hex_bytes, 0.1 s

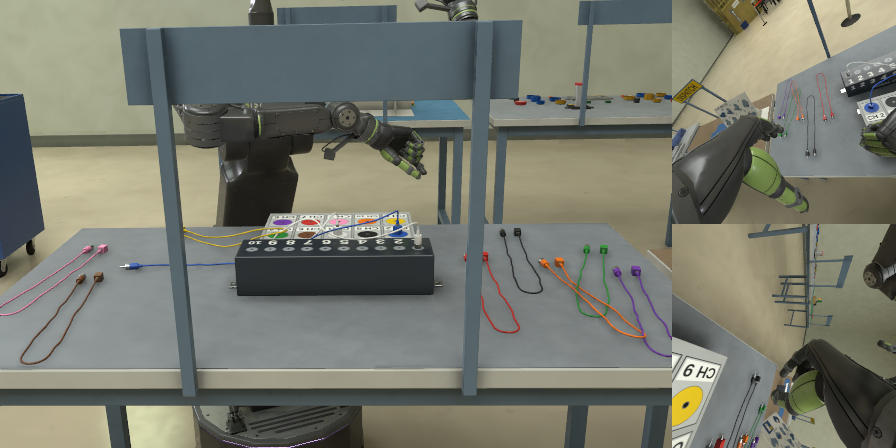R 180 379 1543, 68 65 -35, 46 0 89, 11, tips 15 28 125, 15 65 125, 6 44 74, -10 40 66, -21 39 59. L 306 185 1620, 0 100 0, -38 0 93, 96, tips 15 12 123, 21 -106 124, 4 -106 125, -13 -107 122, -28 -104 102. Base. Camera 530, -1 31 95, 100 2 0

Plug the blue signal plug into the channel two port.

8008008008008008009368007557FB8058AF7F7800800800800800800800800800800800800800800800000800800800800800800800800800800800800800800800800800800
